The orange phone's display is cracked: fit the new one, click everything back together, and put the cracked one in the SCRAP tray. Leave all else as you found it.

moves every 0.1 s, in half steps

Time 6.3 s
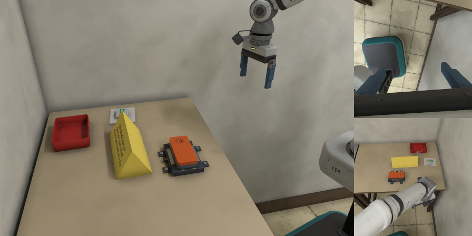C530 R564604491500600500450500587110e634501448

hold
B503500498
B509500494
B518500487
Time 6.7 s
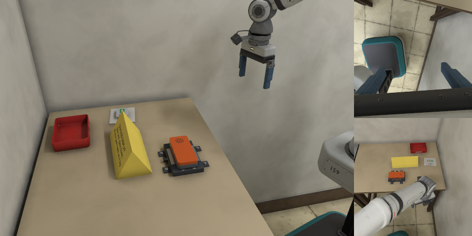C530 R562603490500600500450500587110e632501447

B528499477
B536499469
B543499462
R501500502 B549498457
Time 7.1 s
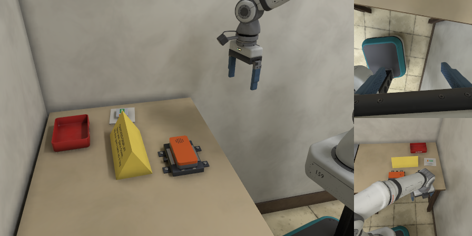C530 R551603489500600500455500589110e620501442

B553498451
B555498449
B555497447
B553496448
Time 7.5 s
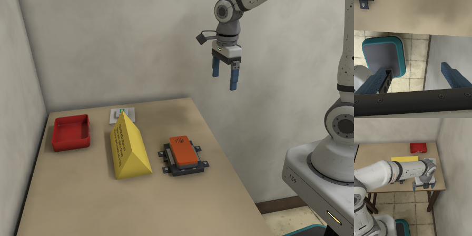C530 R536604489500600500465500594110e600501436

B549496451
B544495457
B537495465
B529495474
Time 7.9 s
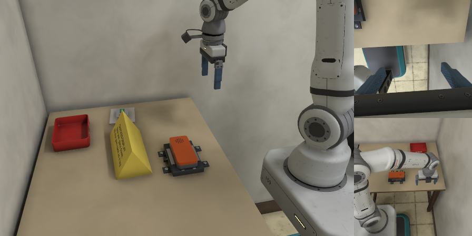C530 R526604492500600500475500597110e583501432

B519494485
R502500499 B510494498
hold
R502498499
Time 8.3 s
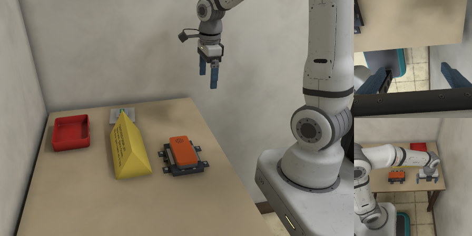C530 R525604493500600500477500597110e578501431

hold
hold
hold
R496500486500510500460 B500500500
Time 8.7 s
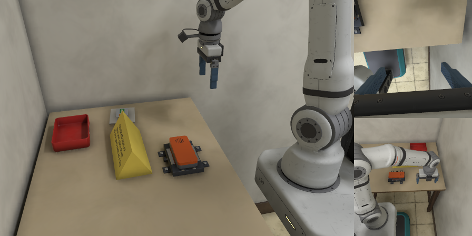C530 R524604492500600500478500597110e578501431

R490502473500520500460
R484504458500528500460
R483504452500534500500
R482504447500538500467
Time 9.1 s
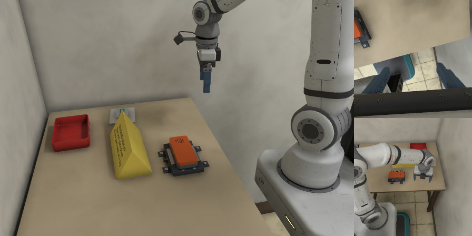C530 R521604484500600500499500600088e580501428

R481504445500538500500
R481506445498538501500
R480506446498538501500
R480506446500540500500
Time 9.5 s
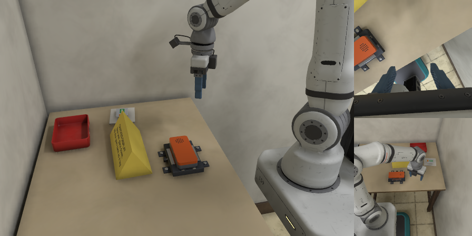C530 R517606472500600500527500596068e581500424

R481504445500540500500
R481504445500538500500
R482506447498538501500
R481506448498538501500
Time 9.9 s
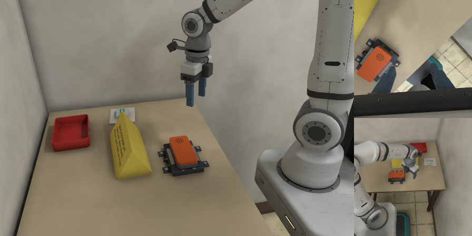C530 R513607461500600500553500585068e582500422

R481506448500538500500
R481508445500538500500
R481510445498540501500
R482510447498540501500
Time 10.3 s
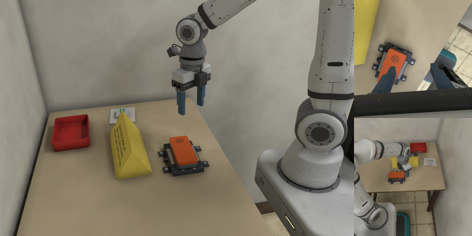C530 R509609450500600500574500567068e582500421

R481510448500538500500
R481514448500538500500
R481516448498538501500
R483522452498538501500
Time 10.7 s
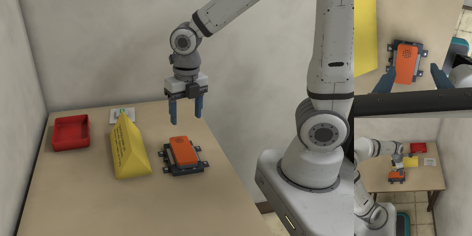C530 R505612439500600500590500544068e580500420

R485526455500538500500
R487526465500532500500
R492522477498522501500
R497518488498512501500
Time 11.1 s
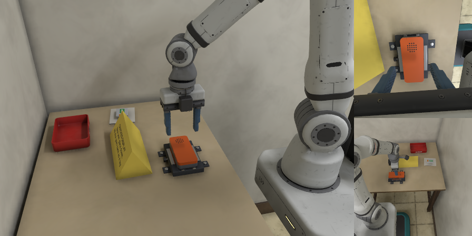C530 R503617432500600500597500525068e575501420

R500514496500506500500
hold
R500502500
R500500500
hold
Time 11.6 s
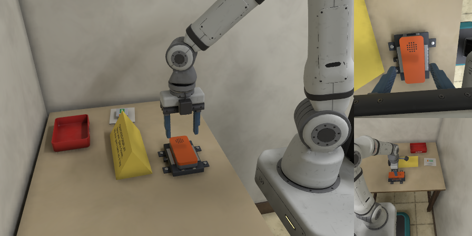C530 R503618432500600500597500523068e574501420

R500504500
R502522496
R503542493500502500500
R503556493
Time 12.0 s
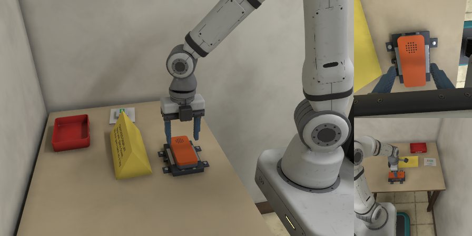C530 R503624431500600500597500522068e571502421

R501556497
R502546499
R502532499
R500516500
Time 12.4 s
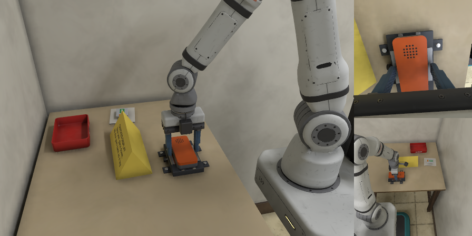C530 R503633431500600500597500522068e563503422

R500506500
hold
hold
R500498500500500500480
hold
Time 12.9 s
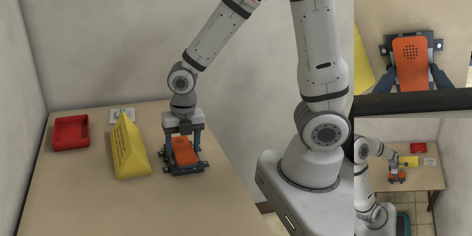C530 R503633431500600500597500522064e562504422

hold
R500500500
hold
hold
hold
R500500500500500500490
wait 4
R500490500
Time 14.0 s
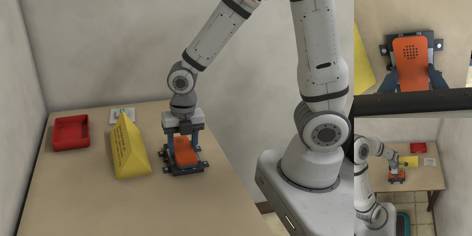C530 R503633431500600500597500523055e562504422

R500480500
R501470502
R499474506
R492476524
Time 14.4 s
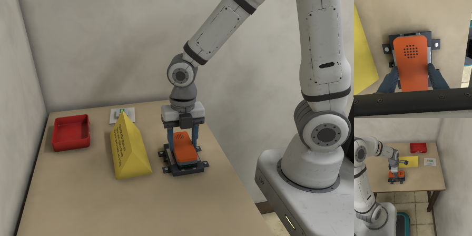C530 R503628432500600500597500523056e566503421

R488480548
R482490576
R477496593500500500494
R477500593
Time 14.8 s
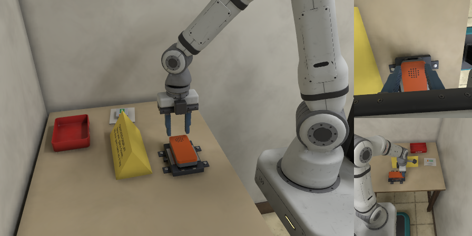C530 R499626448500600500597500523045e564503426

R489500557
R498500518
hold
R502498499500500500521
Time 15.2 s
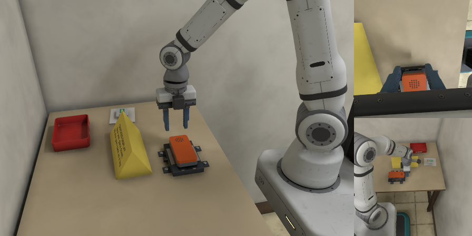C530 R498626453500600500597500523052e562504428

R503490491
R505480475
R512480449
R518488429
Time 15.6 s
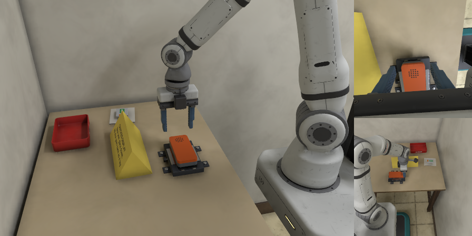C530 R500623445500600500597500523068e566503426

R518498421
R515502428
R511508450500500500500
R506512472
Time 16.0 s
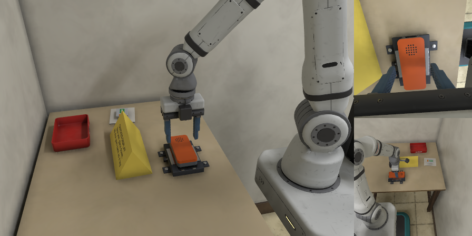C530 R503624433500600500597500523068e570502421

R502510489
R501504497
hold
hold
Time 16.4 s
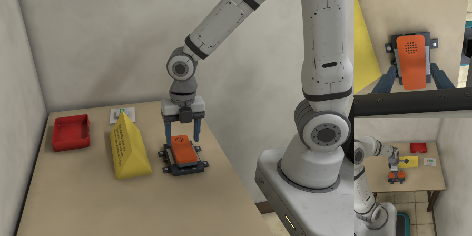C530 R503624432500600500597500523068e569502421

R500522500500502500497
R500540500
R500542500
R500528500
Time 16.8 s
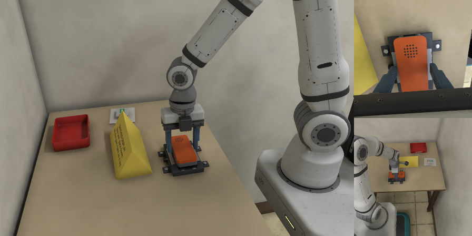C530 R503631432500600500598500522065e564503422

R501514502
hold
R500500500
hold
R500500500500500500482
R500500500
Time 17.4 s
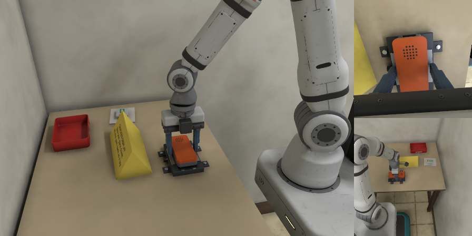C530 R503633432500600500598500522065e563504422

hold
hold
hold
hold
hold
R500500500500500500490
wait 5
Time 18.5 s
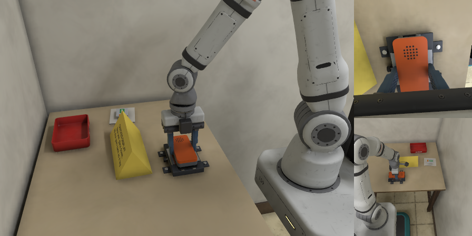C530 R503633432500600500598500522055e563504422

R500490500
R500480500
R500472500
R499472506
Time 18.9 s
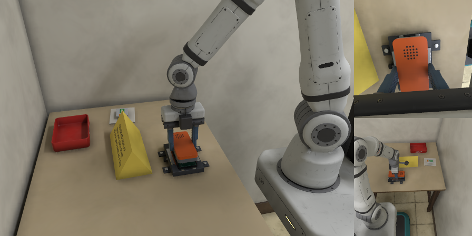C530 R503629432500600500598500522055e566503422

R495476525
R488480548
R481488574
R477494593
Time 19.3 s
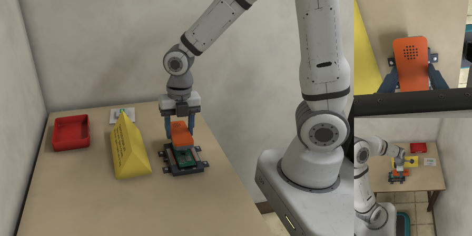C530 R500625443500600500598500522055e566503424

R475500602
R477506601
R479522592
R482540579
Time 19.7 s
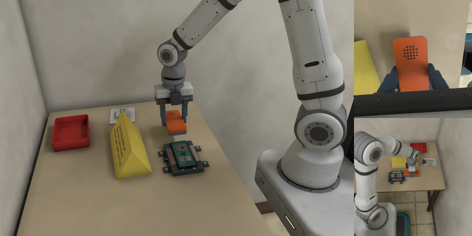C530 R496628464500600500598500522055e558506433

R488552551
R495552525500498500500
R498540508
R498526501
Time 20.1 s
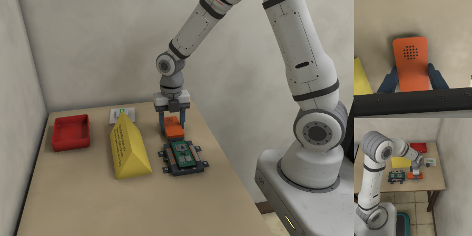C530 R494638469500600500597500523055e550510439

hold
hold
hold
R501504497497500499510
R501504497497500499508
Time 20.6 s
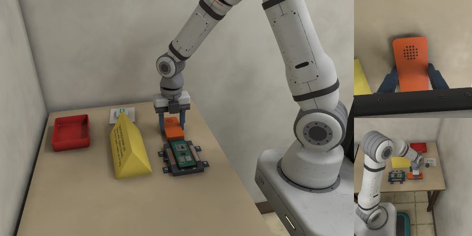C530 R494638469500600501597500522055e550511439

hold
hold
hold
hold
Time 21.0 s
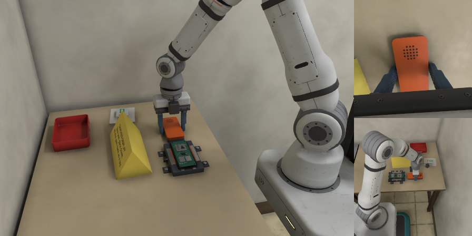C530 R494639469500600500597500522063e549511440

hold
hold
R500476500
R502454492
R509446466
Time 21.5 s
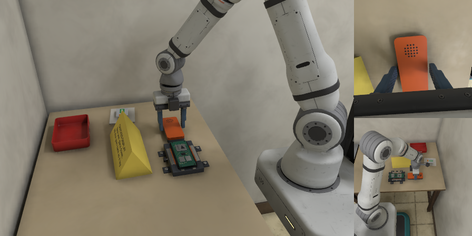C530 R494634468500600500597500522063e552509438

R516458437
R520476413
R522490402
R522500402500500500500
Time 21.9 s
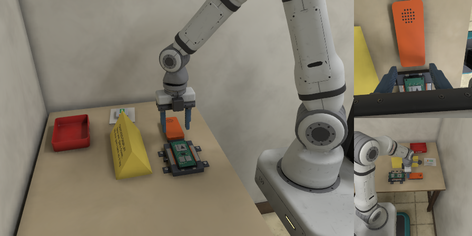C530 R498628452500600500597500522063e561505429

R522504412
R516510440
R509514466
R503510486
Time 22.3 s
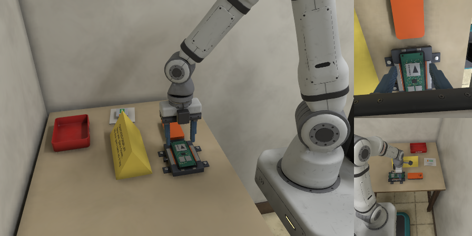C530 R502630438500600500597500522063e563503424

hold
R500500500
hold
R500502500500500500489
R500510500
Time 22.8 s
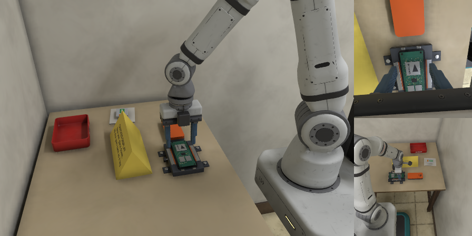C530 R502631438500600500597500522063e563504424

R500520500
R500522500
R500516500
R500508500
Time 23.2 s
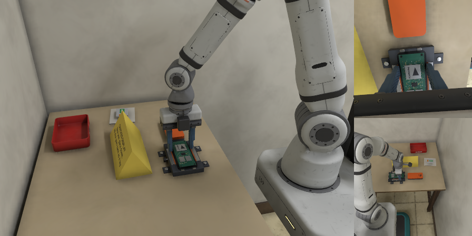C530 R502634438500600500597500522052e560505425

hold
hold
R500502500500500500492
hold
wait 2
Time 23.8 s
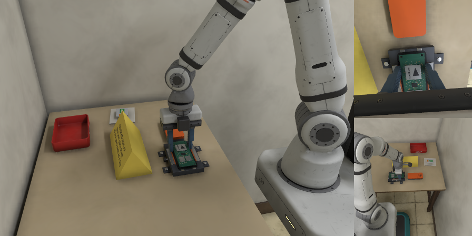C530 R502634438500600500597500522046e560505425

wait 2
R500492500500500500497
R499484503
R497476514
R492476532
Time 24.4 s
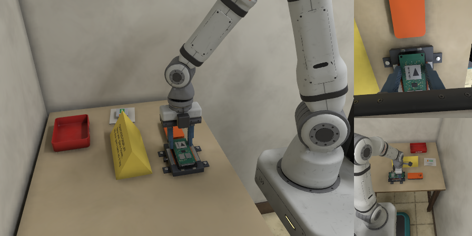C530 R501632439500600500597500522046e562504424

R486482559
R481490584
R478496598
R477498601
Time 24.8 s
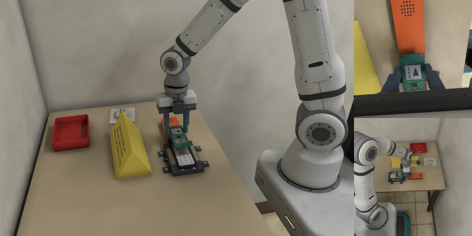C530 R498629454500600500597500522046e559505430

R477500601
R476500603
R475504602
R478508598
